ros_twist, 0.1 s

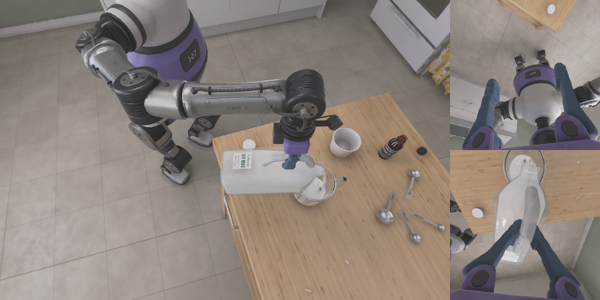R 659 -298 241, 11 -7 -99, 43 -89 11, 8. L 379 3 484, 0 0 -100, 0 -100 0, 100. Camera 666 -609 814, -24 40 -88, 87 50 -1

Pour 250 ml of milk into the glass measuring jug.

right_twist: {linear: {x: 0.000, y: 0.000, z: 0.000}, angular: {x: 0.00, y: 0.00, z: 0.00}}
right_gripper: {position: 0.000}
left_twist: {linear: {x: 0.000, y: 0.000, z: 0.000}, angular: {x: 0.00, y: 0.00, z: 0.00}}
left_gripper: {position: 0.100}
